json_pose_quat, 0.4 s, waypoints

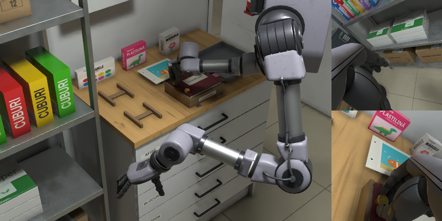R 415 -424 71, 0 0 -100, 54 -84 0, 13, tips 15 32 123, 22 62 125, 5 58 125, -12 41 58, -27 38 53. L 381 347 179, 0 0 -100, -100 0 0, 96, tips 15 12 123, 26 -105 124, 5 -106 125, -16 -106 122, -40 -102 103. Base. Camera 112 1356 1239, 15 -79 -59, -98 -19 0
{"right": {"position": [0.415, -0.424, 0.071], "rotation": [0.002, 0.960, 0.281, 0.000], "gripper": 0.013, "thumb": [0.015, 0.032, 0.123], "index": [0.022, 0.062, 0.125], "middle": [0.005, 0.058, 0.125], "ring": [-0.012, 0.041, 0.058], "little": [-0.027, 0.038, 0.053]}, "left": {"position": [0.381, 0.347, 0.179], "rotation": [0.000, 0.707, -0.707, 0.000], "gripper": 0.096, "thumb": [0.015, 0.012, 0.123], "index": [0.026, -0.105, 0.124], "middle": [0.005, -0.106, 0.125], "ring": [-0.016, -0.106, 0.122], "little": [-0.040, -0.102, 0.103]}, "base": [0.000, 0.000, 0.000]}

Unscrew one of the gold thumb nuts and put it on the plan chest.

{"right": {"position": [0.416, -0.424, 0.076], "rotation": [0.001, 0.965, 0.263, 0.000], "gripper": 0.016, "thumb": [0.015, 0.031, 0.124], "index": [0.022, 0.064, 0.125], "middle": [0.005, 0.060, 0.125], "ring": [-0.012, 0.040, 0.059], "little": [-0.027, 0.037, 0.053]}, "left": {"position": [0.381, 0.348, 0.179]}}
